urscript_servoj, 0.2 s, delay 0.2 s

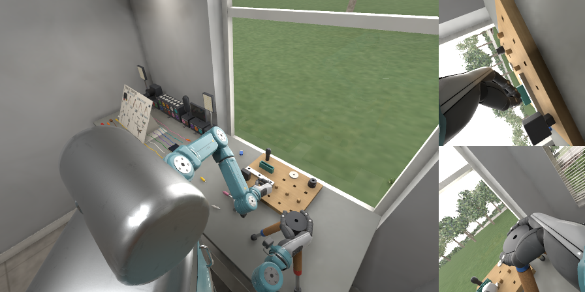R joints 49 4 -83 97 150 41 -18, 421 228 233, 8 99 -9, 100 -9 -3, 35, tips 16 21 123, 24 74 124, 7 68 124. L joints 51 67 -97 118 -9 -105 54, 353 494 86, -11 92 -39, -99 -10 4, 0, tips 16 -42 124, 24 -51 126, 6 -50 125. Torso joints 343. Base. Camera 215 -142 863, -4 76 -65, 100 0 -6
servoj([0.8571, 0.0750, -1.4517, 1.6962, 2.6102, 0.7104, -0.3164]) # right
rq_move(162) # right
set_thumb([0.016, 0.021, 0.123]) # right
set_index([0.024, 0.074, 0.124]) # right
set_middle([0.007, 0.068, 0.124]) # right
servoj([0.8889, 1.1756, -1.6938, 2.0652, -0.1579, -1.8306, 0.9367]) # left
rq_move(255) # left
set_thumb([0.016, -0.042, 0.124]) # left
set_index([0.024, -0.051, 0.126]) # left
set_middle([0.006, -0.050, 0.125]) # left
set_torso([0.343])
set_base([0.000, 0.000, 0.0000])

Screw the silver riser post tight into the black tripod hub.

servoj([0.8576, 0.0754, -1.4527, 1.6952, 2.6061, 0.7090, -0.3182]) # right
rq_move(201) # right
set_thumb([0.016, 0.041, 0.119]) # right
set_index([0.023, 0.062, 0.123]) # right
set_middle([0.006, 0.058, 0.120]) # right
servoj([1.0232, 1.4312, -1.6114, 2.3258, 0.1596, -1.5604, 0.5448]) # left
rq_move(134) # left
set_thumb([0.015, -0.017, 0.124]) # left
set_index([0.024, -0.077, 0.125]) # left
set_middle([0.007, -0.078, 0.125]) # left
set_base([0.000, 0.000, 0.0001])
